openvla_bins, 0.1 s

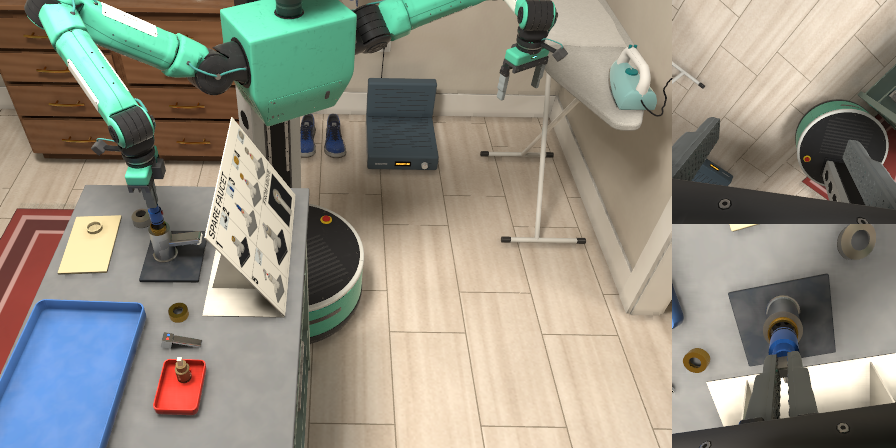R -426 -55 1457, 0 71 71, 0 -71 71, 8. L 489 -362 1683, -1 71 70, -87 35 -36, 110. Base. Camera 1187, 1 -71 -70

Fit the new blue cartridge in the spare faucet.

128 129 129 128 128 128 0 128 128 128 128 128 128 255 128 128 128
